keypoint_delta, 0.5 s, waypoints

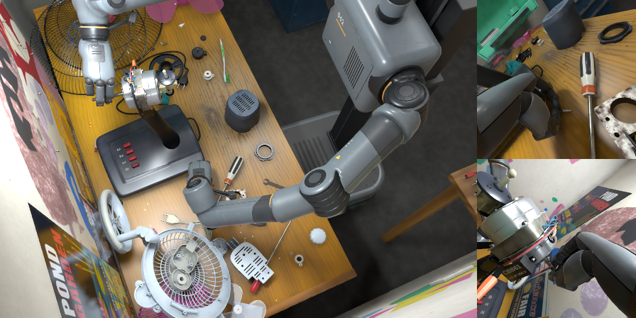R -280 986 556, -18 94 -29, 23 -24 -94, 1, tips 17 36 123, 24 54 124, 6 53 124, -14 43 56. L -53 1379 487, 0 100 0, 11 0 -99, 0, tips 17 -38 107, 24 -51 109, 6 -44 67, -13 -41 60. Base. Camera 1384, 3 93 38, 100 -4 0

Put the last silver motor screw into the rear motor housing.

R500499500502500496500502504t504530486i500490496m500483490r500500500 L502469493t501498500i500502499m500501500r500500501 B500500500
